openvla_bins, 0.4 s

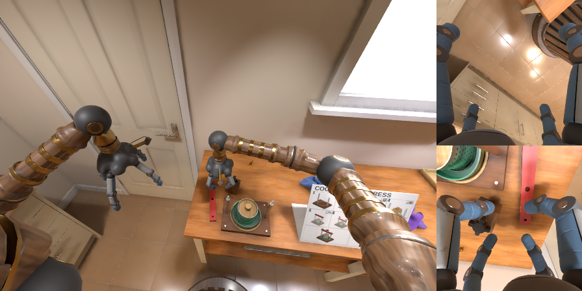R 12 182 867, 4 71 70, -72 -47 52, 75, tips 0 -47 179, 47 0 179, 0 47 179, -47 0 179. L -337 133 650, 0 71 71, 99 8 -8, 195, tips 0 110 179, 110 0 179, 0 -110 179, -110 0 179. Base. Camera 1748, 0 -71 -71

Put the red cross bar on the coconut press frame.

95 185 153 123 126 125 98 128 128 128 128 128 128 128 128 128 128 128 128 128 128 128 128 128 128 255 128 128 128 128 128 128 128 128 128 128 128 128 128 128 128
